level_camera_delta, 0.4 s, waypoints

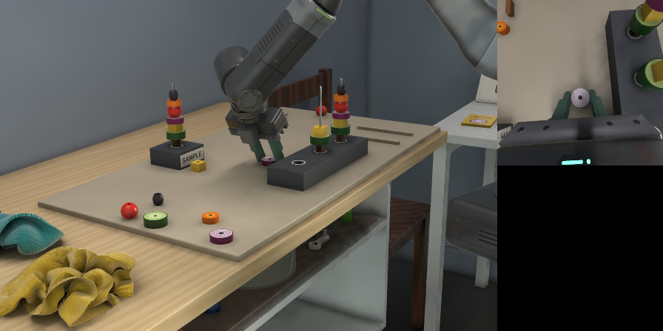R 31 431 1387, 27 87 42, 85 0 -53, 35. Base. Camera 461, -1 31 95, 100 3 0

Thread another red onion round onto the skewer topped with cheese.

R511443496500500500499 B500500500
